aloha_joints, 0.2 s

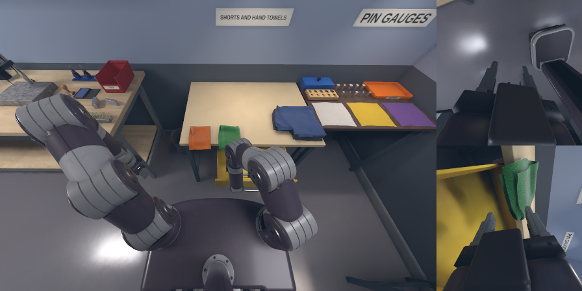R joints -27 51 66 77 26 -83 -82, 460 -88 801, 94 1 -34, 34 -2 94, 67. L joints 40 22 27 113 1 16 -66, 306 394 902, 1 0 -100, -43 -91 -1, 49. Torso joints 730. Base. Head 0 56. Camera 13 2 1593, 56 0 -83, 0 -100 0
[0.696, 0.390, 0.479, 1.977, 0.010, 0.283, -1.145, 0.53, -0.478, 0.892, 1.160, 1.346, 0.445, -1.456, -1.429, 0.71, 0.730, 0.000, 0.000, 0.000, 0.002, 0.979]

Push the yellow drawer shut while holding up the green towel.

[0.696, 0.390, 0.479, 1.978, 0.011, 0.283, -1.146, 0.53, -0.517, 0.942, 1.158, 1.293, 0.489, -1.498, -1.424, 0.71, 0.730, 0.000, 0.000, 0.000, 0.001, 0.978]
